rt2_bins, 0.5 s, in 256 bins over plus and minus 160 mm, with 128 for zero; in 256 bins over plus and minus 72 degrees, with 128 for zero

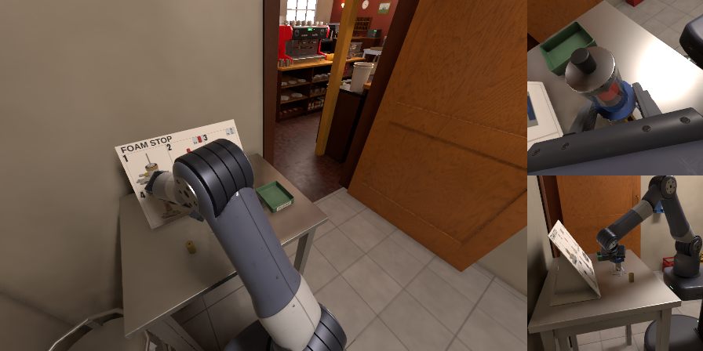R 465 48 64, -22 -71 -67, -96 29 0, 54. Camera 19 117 580, 70 -33 -63, -43 -91 0

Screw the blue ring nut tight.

0 128 128 129 129 128 142 92
